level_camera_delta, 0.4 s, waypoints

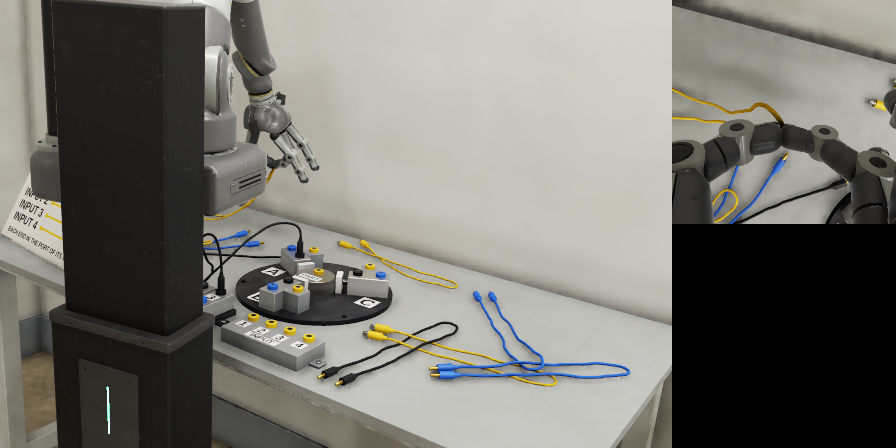R -126 453 1928, 18 94 29, 90 -4 -43, 0, tips 0 -13 160, 30 94 177, 0 6 162, -30 94 176. Base. Camera 636, 2 30 96, 100 -6 0

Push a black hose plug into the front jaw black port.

R545574478488501503501t500512492i500501499m500483489r500500500 B500500500
